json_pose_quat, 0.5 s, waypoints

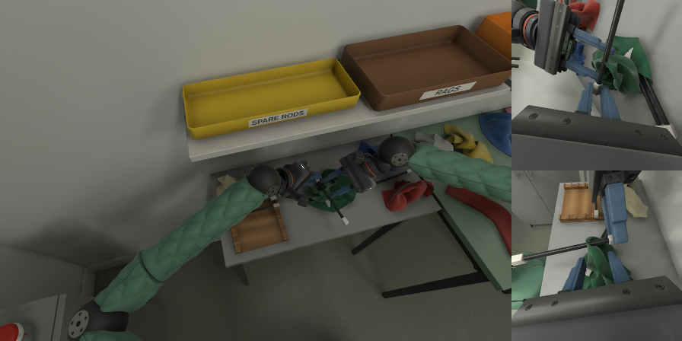R 713 -70 75, 0 74 -67, 98 14 16, 41. L 745 -31 95, 18 -83 -53, -11 52 -85, 15. Base. Camera 417 211 748, 52 -9 -85, -21 -98 -3
{"right": {"position": [0.713, -0.070, 0.075], "rotation": [0.256, -0.575, -0.710, -0.317], "gripper": 0.041}, "left": {"position": [0.745, -0.031, 0.095], "rotation": [0.051, -0.090, 0.871, -0.480], "gripper": 0.015}, "base": [0.000, 0.000, 0.000]}

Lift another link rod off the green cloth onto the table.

{"right": {"position": [0.713, -0.069, 0.075], "rotation": [0.257, -0.575, -0.709, -0.317], "gripper": 0.025}, "left": {"gripper": 0.008}}
